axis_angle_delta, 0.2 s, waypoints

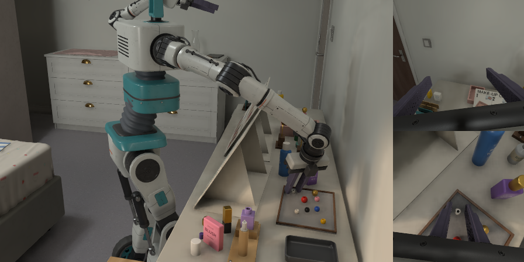R 358 -573 20, 7 45 -89, 99 -15 0, 30. L 444 255 570, 89 -35 -29, -32 -94 14, 128. Base. Camera -429 -1552 640, 38 87 -33, 92 -40 1

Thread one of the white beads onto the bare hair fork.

right position: 0.0 0.0 0.0; rotation: -0.77 -0.17 -0.62 0.1; gripper: 0.0
base: 0.0 0.0 0.0
